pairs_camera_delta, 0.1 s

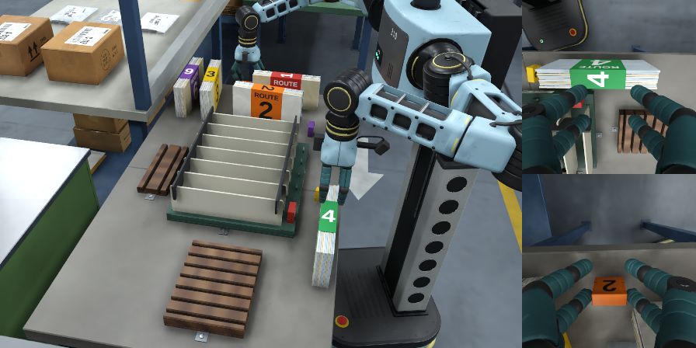R -47 -328 1688, -2 78 63, 98 14 -14, 32, tips 19 -24 131, 19 24 131, -19 26 131, -19 -26 131. L 146 28 979, -2 78 62, -17 61 -77, 43, tips 19 30 131, 19 -30 131, -19 -29 131, -19 30 132. Base. Camera 811, 2 -78 -62

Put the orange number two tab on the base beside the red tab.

R: position x=+1 y=-23 z=-20 grip=+1 thumb thumb_x=+0 thumb_y=-1 thumb_z=+0 index index_x=+0 index_y=+1 index_z=+1 middle middle_x=+0 middle_y=-3 middle_z=+0 ring ring_x=+0 ring_y=+3 ring_z=+0 | L: position x=+0 y=+0 z=+0 grip=+1 thumb thumb_x=+0 thumb_y=+0 thumb_z=+0 index index_x=+0 index_y=-1 index_z=+0 middle middle_x=+0 middle_y=+0 middle_z=+0 ring ring_x=+0 ring_y=+0 ring_z=+0 | base forward=+0 left=+0 turn_left=+0.0
